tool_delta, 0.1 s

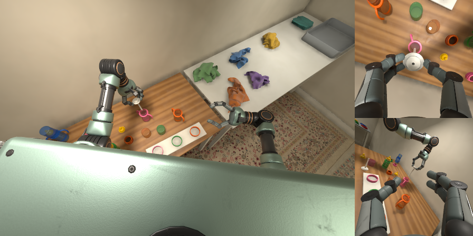R 160 578 292, -99 -1 13, 10 -63 77, 54, tips 0 -36 146, 12 35 147, -12 35 147. L -231 639 406, 12 99 -1, -68 7 -73, 36, tips 0 27 145, 12 -26 146, -12 -26 146. Base. Camera 874, 0 91 42, 100 0 0

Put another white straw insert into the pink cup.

R500501504500500500501t500500500i500499500m500500500 L497501501500500500485t500488497i500511497m500511497 B500501501
